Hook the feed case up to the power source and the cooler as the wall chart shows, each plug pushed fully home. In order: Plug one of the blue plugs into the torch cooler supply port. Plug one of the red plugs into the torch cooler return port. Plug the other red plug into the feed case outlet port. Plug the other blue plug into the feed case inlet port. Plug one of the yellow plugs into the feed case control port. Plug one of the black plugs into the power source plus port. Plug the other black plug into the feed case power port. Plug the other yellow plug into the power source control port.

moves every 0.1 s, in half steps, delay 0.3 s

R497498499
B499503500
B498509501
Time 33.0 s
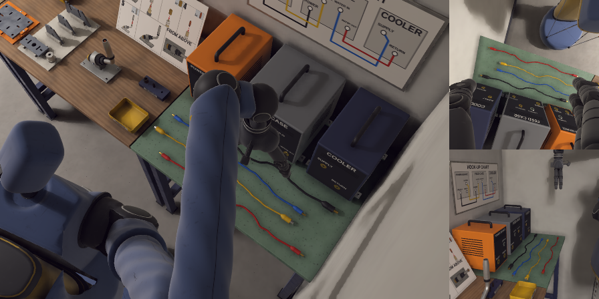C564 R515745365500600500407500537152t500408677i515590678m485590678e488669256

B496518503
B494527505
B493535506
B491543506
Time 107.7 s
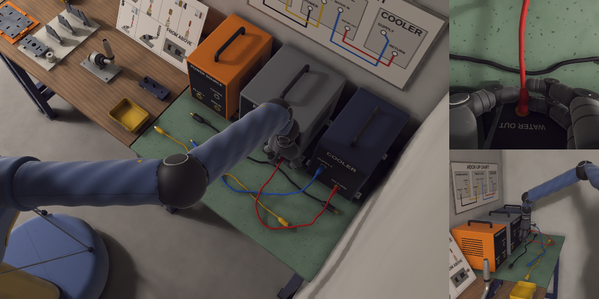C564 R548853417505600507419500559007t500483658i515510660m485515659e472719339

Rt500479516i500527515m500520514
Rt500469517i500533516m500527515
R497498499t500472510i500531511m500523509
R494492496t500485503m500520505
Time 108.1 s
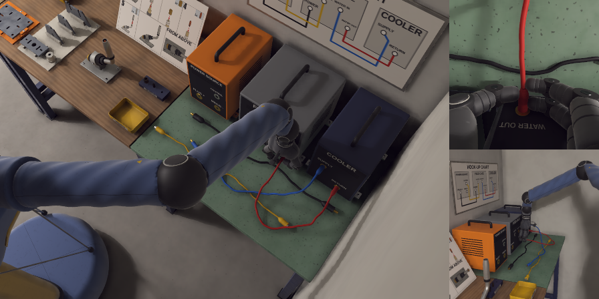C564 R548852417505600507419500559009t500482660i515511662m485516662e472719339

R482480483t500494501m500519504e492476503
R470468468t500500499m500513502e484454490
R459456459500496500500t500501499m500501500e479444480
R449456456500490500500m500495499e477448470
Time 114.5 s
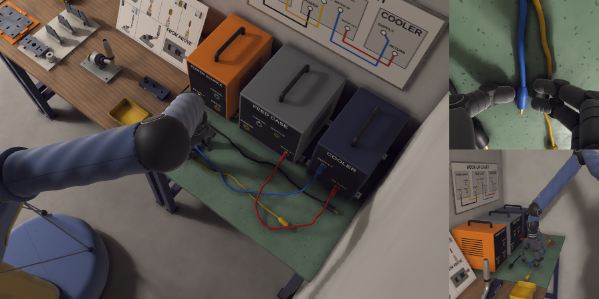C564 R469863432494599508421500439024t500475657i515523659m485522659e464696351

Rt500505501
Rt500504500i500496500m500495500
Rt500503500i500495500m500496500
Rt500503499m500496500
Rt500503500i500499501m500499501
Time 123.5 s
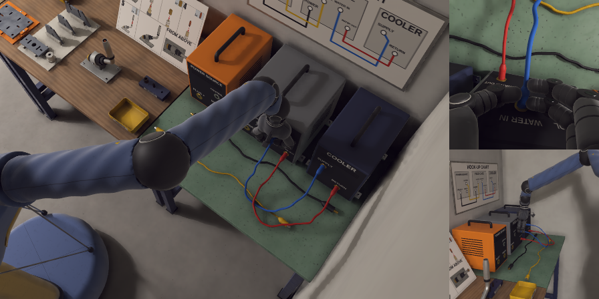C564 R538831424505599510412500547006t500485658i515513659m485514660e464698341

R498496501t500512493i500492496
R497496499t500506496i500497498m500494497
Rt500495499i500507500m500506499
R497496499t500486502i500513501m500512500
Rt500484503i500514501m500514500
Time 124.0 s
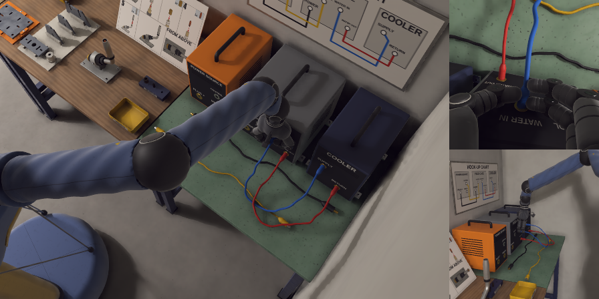C564 R538831424505599510412500547006t500485658i515513659m485513660e464697341

R494494494t500488502m500511501
R482482478t500496500
R467468463t500500499i500501500m500502500
R450462458500494500500t500501499
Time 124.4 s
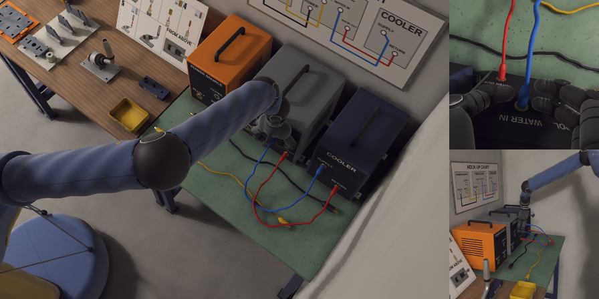C564 R538831424505599510412500547031t500472660i515526660m485525660e464697341

R436466460500486500500e473464463
R415476467498474501500
R394482478498462501500
R384490501498454501500
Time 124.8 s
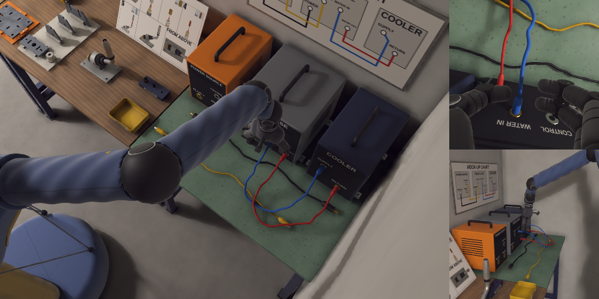C564 R530825417505599511410500544036t500470659i515528660m485528660e460692332

R381498523501450502500
R382504539499448503500
R383508547499446503500e499486534
R385510553501444502500e501486540
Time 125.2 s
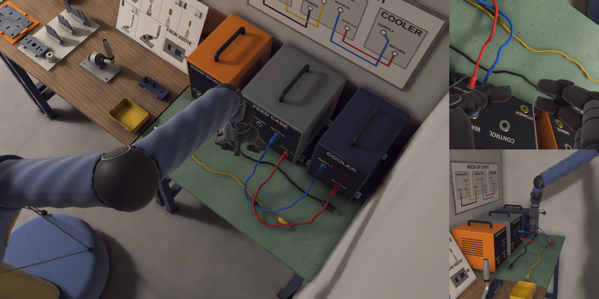C564 R508823414503599511401501516036t500470659i515528660m485528660e452682325

R384508551501444502500
R384508551501444502500
R386508550501444502500
R386508550501446502500e502494558
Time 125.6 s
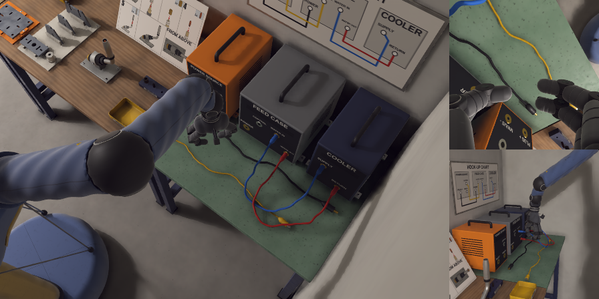C564 R483825425499599510403501475036t500470659i515528660m485528660e450676330

R386508550501446502500e499492568
R386514550501448502500e503498573
R394524548501452502500e506508576
R423546534501466502500e517526570
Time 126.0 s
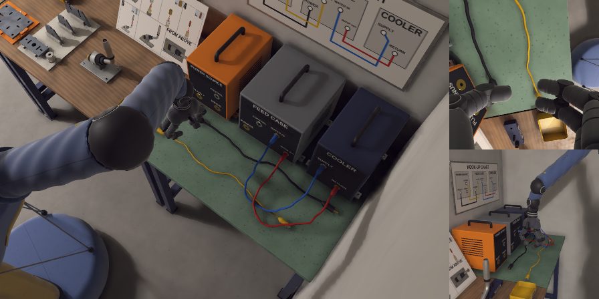C564 R458828436495600508422501438036t500470659i515528660m485528660e449673341

R456564519501480504500e529542556
R479562507e531544536
R494546500503498501500
R497522497
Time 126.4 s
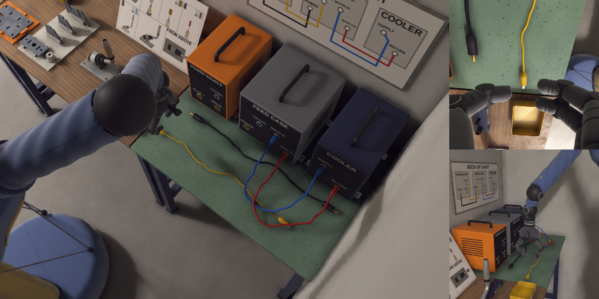C564 R439836445493600504444500417036t500470659i515528660m485528660e449673359

hold
R497496499
hold
hold
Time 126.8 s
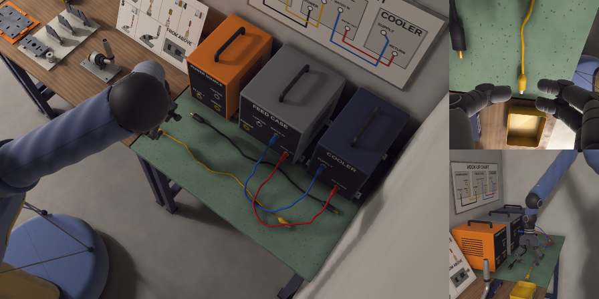C564 R437845445491599505447500415036t500470659i515528660m485528660e453680365

hold
hold
R499498498
hold
hold
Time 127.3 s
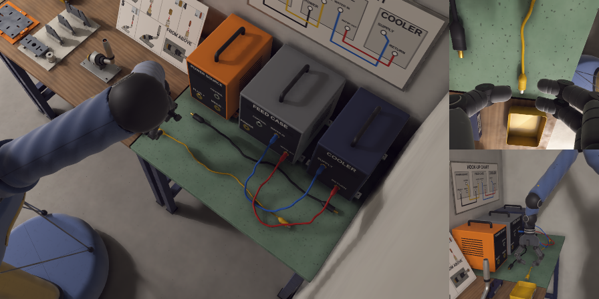C564 R437845446491599505446500416036t500470659i515528660m485528660e454680364

hold
R494518500t500501500i500499500m500499500
R491538503t500506498i500496499m500496499
R491542505t500502500i500499500m500499500
R492536503t500506497i500495498m500495498
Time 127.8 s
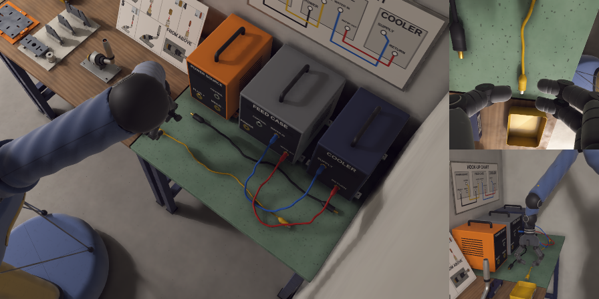C564 R438845446491599505446500416036t500470659i515528660m485528660e454680364

R496530499t500499500i500499500m500499500
R496524499t500504499i500495499m500495499
R497524499t500499501i500500501m500500501
R497526499t500499501i500501501m500501501e510522518
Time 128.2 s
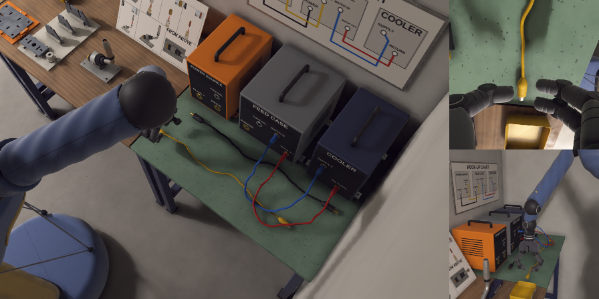C564 R436854447491599505447499416029t500474658i515526659m485526659e457686370

R497522499
R497518499t500498501
R499510498
hold
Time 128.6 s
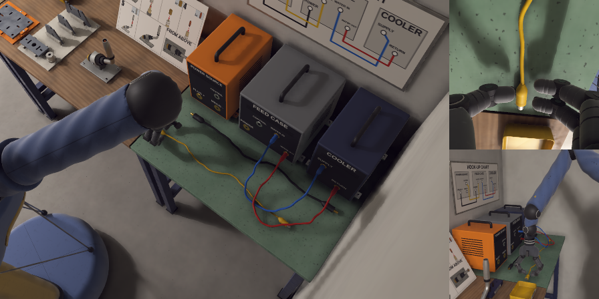C564 R436861447491599505447500415026t500475658i515524659m485524659e459690373

hold
Ri500501501
Rt500505500i500497501m500496500
Rt500506500i500496501m500495500
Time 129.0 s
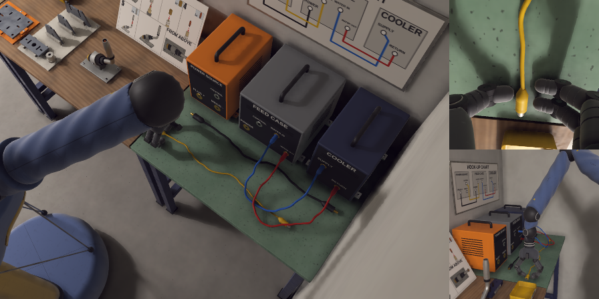C564 R436863447491599505447500415029t500473658i515524659m485525660e460692375

Rt500505500i500496501
Rt500503500i500496500m500495500
Rt500502500i500495500m500495500
Rt500503500m500495500
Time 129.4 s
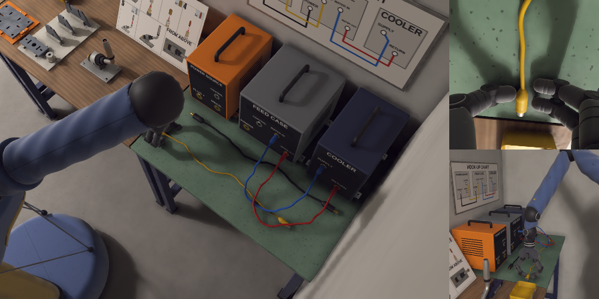C564 R436863447491599505447500416021t500478658i515522660m485521660e460692375

Rt500503500i500496501m500495500
Rt500498500i500496501m500501500
Ri500496501
Ri500495500
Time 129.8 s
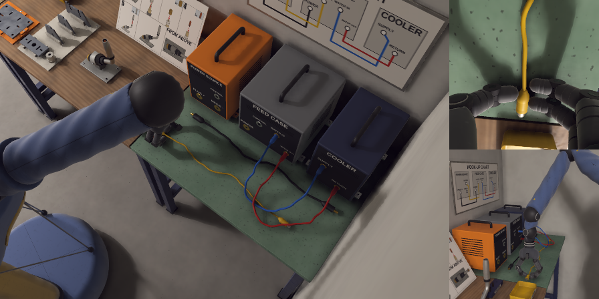C564 R436863447491599505447500415014t500480659i515517659m485517660e460692375

Ri500495500
Ri500495500
Ri500496501
Ri500496501
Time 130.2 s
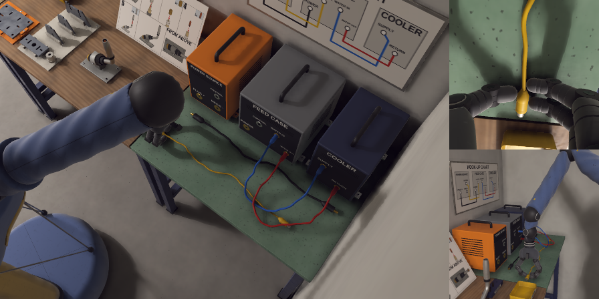C564 R436863447491599505447500416014t500478659i515512660m485518660e460692375

Ri500495500
Ri500495500
Rt500507497i500497498m500496498
Rt500512495i500495496m500492496
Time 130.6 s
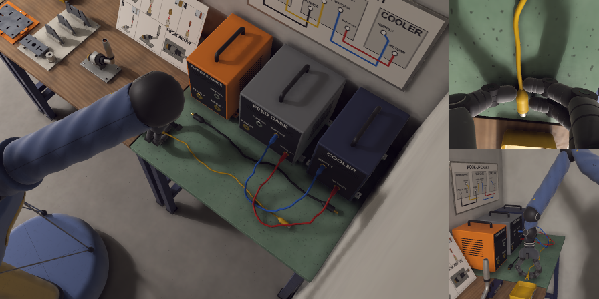C564 R436863447491599505446500416012t500478659i515507660m485518660e460692375

Rt500516493i500492494m500488495
Rt500511495i500494496m500491496
Rt500509496i500494497m500491497
hold
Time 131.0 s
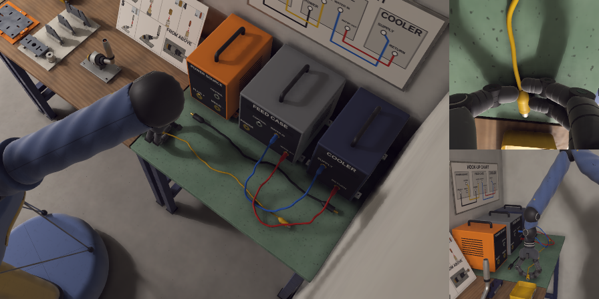C564 R436864447491599505447500416007t500481658i515505659m485517660e460692375

hold
Rt500509496i500493496
hold
hold
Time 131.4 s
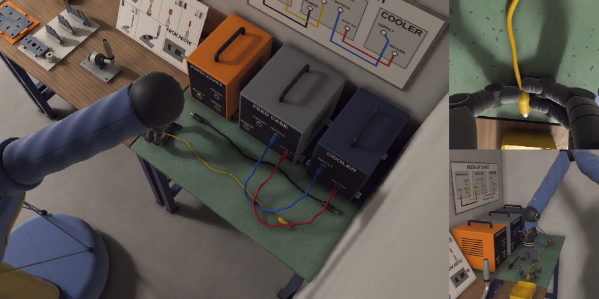C564 R436863447491599505447500415006t500483658i515505660m485518660e460692374

R499494498
R508478491500502500500
R523460482500506500500
R549456465499510498500
R573462446499514498500e498484425
R587466439500518500500t500510495i500491495m500489495e498486418
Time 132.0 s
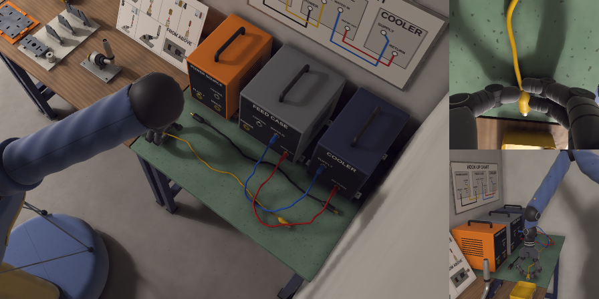C564 R437862446491599505446500416006t500483658i515505660m485517661e460691372

R595466437500524500500t500512494i500490495m500488495e493486422
R596460439499532498500t500513493i500489494m500487494
R592454442497540499500
R587450450497548499500
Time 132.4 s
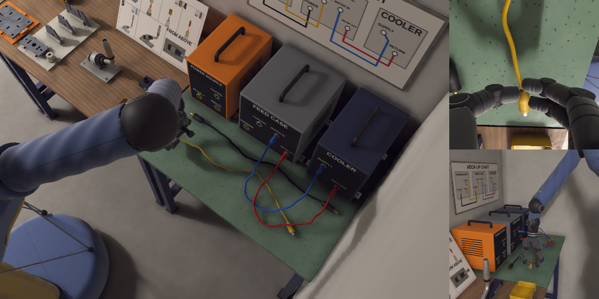C564 R452853436492599507437500422005t500483658i515505660m485517661e458686355

R580450455497550499500
R577452458497550499500e486486458
R573454461499550498500e486488465
R563458467499548496500e491494472
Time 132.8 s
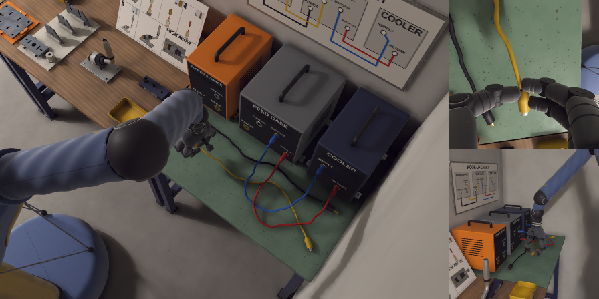C564 R473844423494599509417500444005t500483658i515504660m485517661e455682338

R549466475498544494500
R535474486497542492500
R527482491497538491500
R518486496497538491500
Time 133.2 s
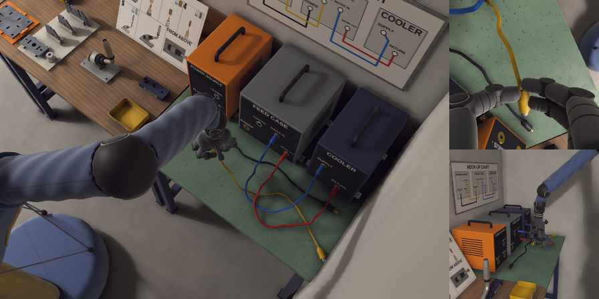C564 R489835415498599511402500479005t500483658i515504660m485517661e451679329

R513488502497538491500
R511490503496538489500
R511492503496538489500e507504521
R511490503499538490500e508504523
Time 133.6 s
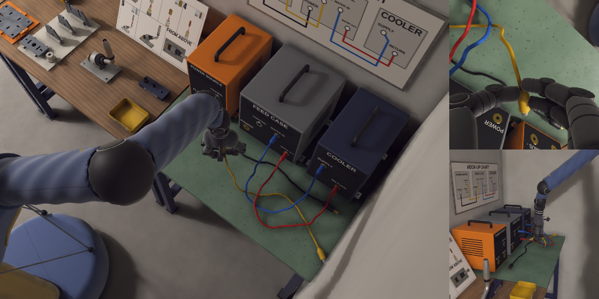C564 R496831412507599508401506509005t500483658i515504660m485517661e450678326

R513488502499536490500
R517490507496536489500
R523494511497534491500
R528498522497526492500
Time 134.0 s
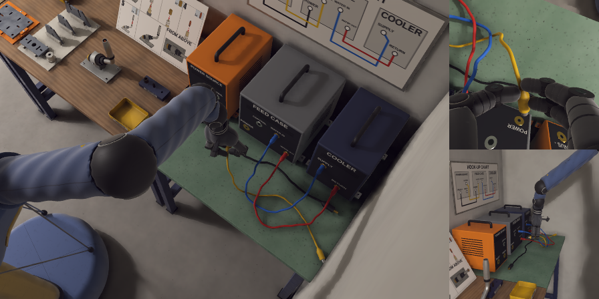C564 R500830413516599503408513537005t500483658i515504660m485517661e451678330

R534502527498518494500
R536504532t500511495i500492496m500489495
R534504533t500510495m500490495e518524540
R530504528e516520535
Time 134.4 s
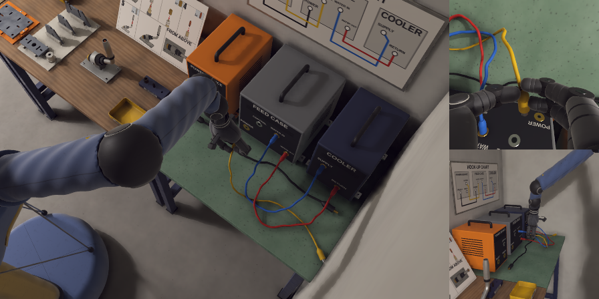C564 R505829416522597497421520558005t500483658i515504660m485517661e453680337

R524502522e513520527
R512498511e511516515
R501498502e508512506
Re505508503
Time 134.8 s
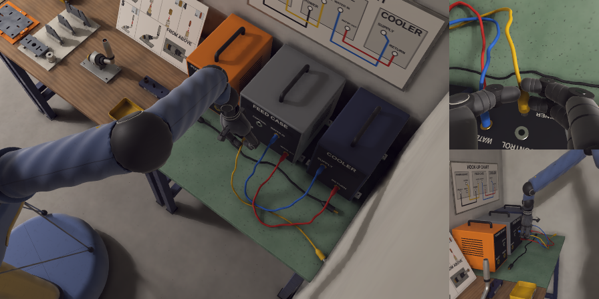C564 R513831423523597495424521561005t500483659i515504660m485517661e456684345

hold
hold
hold
R497496499500502500500
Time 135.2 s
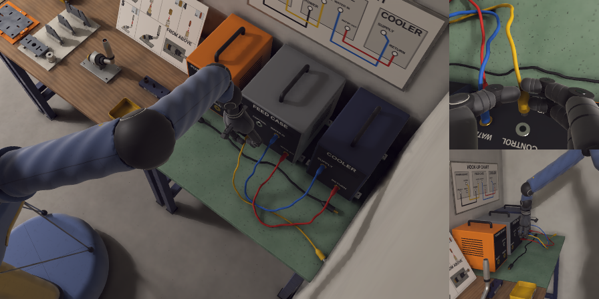C564 R515831425523597495423521561005t500483659i515504660m485517661e457684347

R497494499
hold
hold
hold
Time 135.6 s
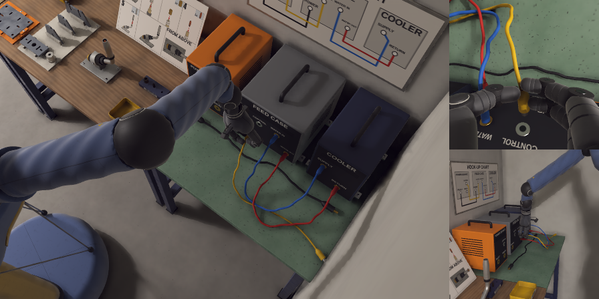C564 R515831425523597495424521561005t500483659i515504660m485517661e457684347

hold
hold
hold
hold
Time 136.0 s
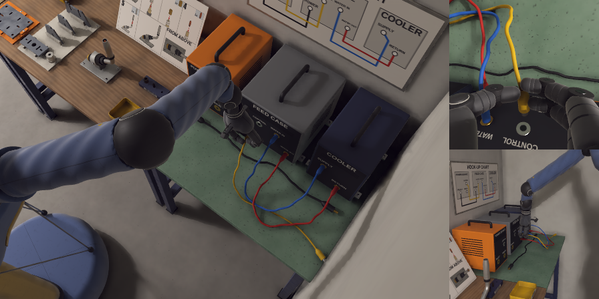C564 R515831425523597495424521561005t500483659i515504660m485517661e457684347

hold
hold
Rt500509496i500494496m500491496
R499496503502502499500t500510495i500493496m500490496
R502496506504502501500m500490495
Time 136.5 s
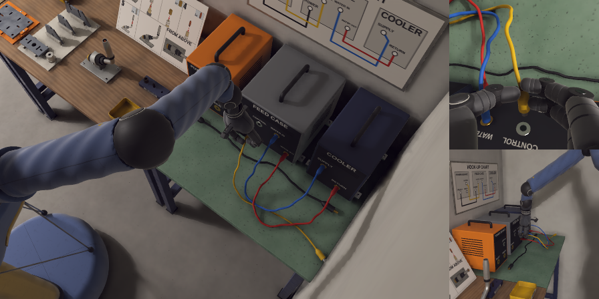C564 R515831425523597495424521561005t500483659i515504660m485517661e457684347

R503496508505504503500t500509496m500491496
R503496508505504503500t500507496i500495497m500492496
R503494508504504501500t500509496i500494497m500491496
R503494508504504501500t500507496i500495497m500492496
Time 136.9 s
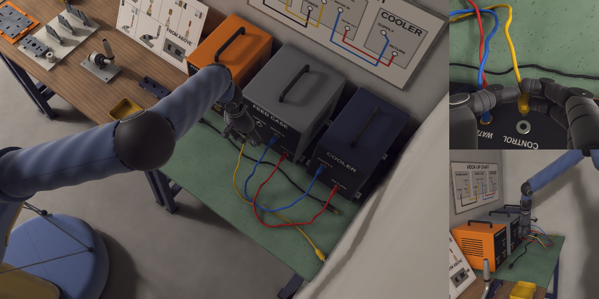C564 R516831426522597497425519563005t500483659i515504660m485516661e457685346

R503496508504504501500
R503496508504504501500
R503496508504504501500
R503496508504504501500
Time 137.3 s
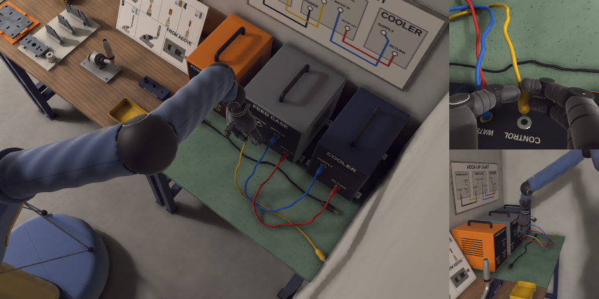C564 R517831428521598499426516566005t500483659i515504661m485517661e458687345

R502494506503502501500
R502494506
R503496508
R503498508
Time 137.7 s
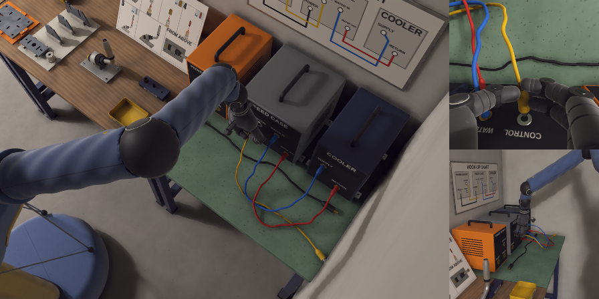C564 R518831430520598502428514568005t500483659i515504661m485517661e459688344

R504500505
R503500503
R503498503
R503498503
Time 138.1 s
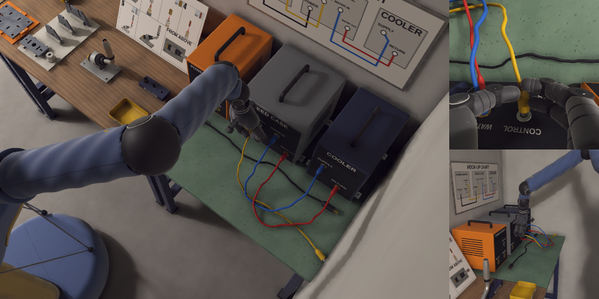C564 R519831432520598501428514568005t500483659i515504661m485517661e460689345

R501498504
hold
Rt500509495i500493496m500491496
R498498501t500510495i500492495
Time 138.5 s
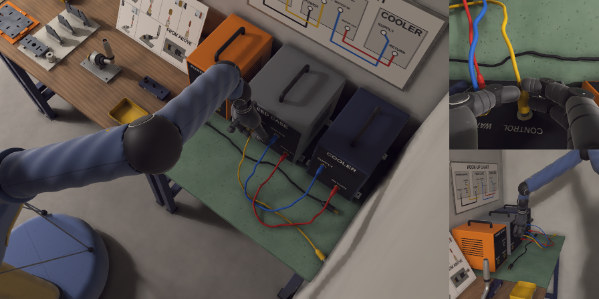C564 R520831433520598502428513568005t500483659i515504661m485516661e460690346

Rt500512494i500491494m500489495
Rt500513493i500490494
R498496501t500515492i500489493m500487494
R501496504
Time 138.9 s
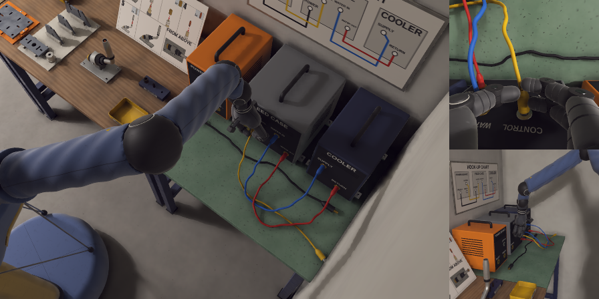C564 R520831433520598502428514568005t500483659i515504661m485516661e460690347

R502496506
R505494509i500489493
R506494513
R509496514
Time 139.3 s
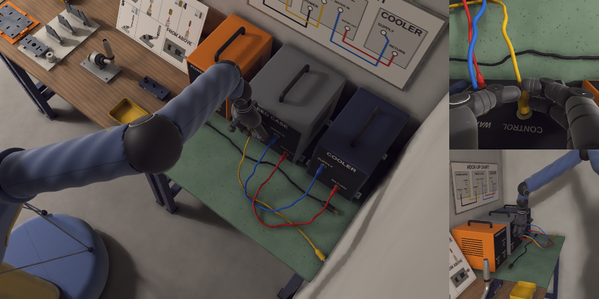C564 R521831433520598502428514568004t500483659i515504661m485516661e460690347

R508496510
R506496511
R505496509
R504496505
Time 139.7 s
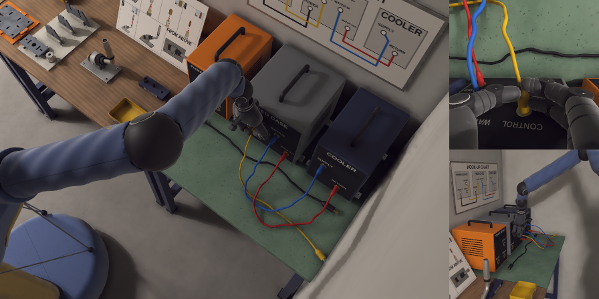C564 R521831434520598501428514568004t500483659i515504661m485516661e461691349

R501496502
hold
hold
R498496501t500514493i500490494
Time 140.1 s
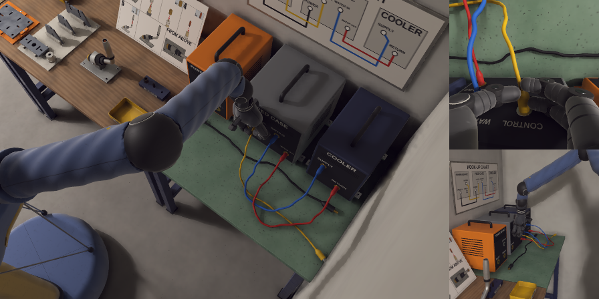C564 R521831434520598502428513568004t500483659i515504660m485516661e461691349

R497498499t500504502i500503504m500498503
Rt500480515i500530515m500515511
R498496501t500465516i500544516m500535516
Rt500463513i500540511m500537513
R494496496t500478504i500528504m500525506
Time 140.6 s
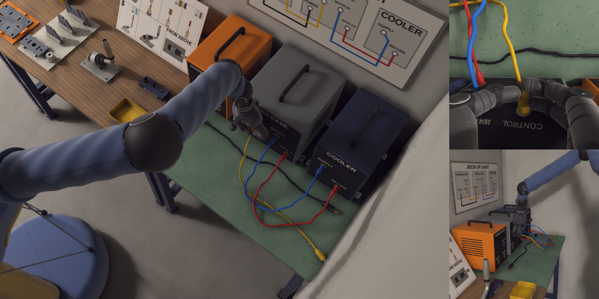C564 R521831434520598502428514568005t500483660i515504661m485516662e461690348

R481482481t500493501i500513501m500509501
R465468465500498500500e487478468
R451464455500492500500t500499499
R441466456501484502500
